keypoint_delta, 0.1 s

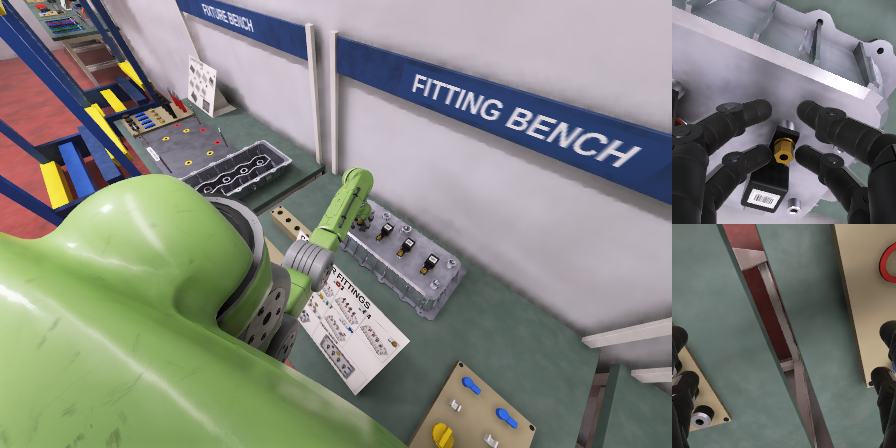R 460 645 -287, 0 100 0, -45 0 89, 126, tips 18 -74 147, 18 74 147, -18 74 147, -18 -74 147. L 89 712 536, 10 99 11, -91 4 42, 16, tips 18 16 146, 18 -16 147, -18 -17 146, -18 16 147. Base. Head 38 53. Camera 812, 0 80 60, 100 0 0

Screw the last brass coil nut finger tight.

R500500500i500500500m500500500 L509499499496501482502497517t500500500i500500499m500500500r500500500 B500500500 E499500
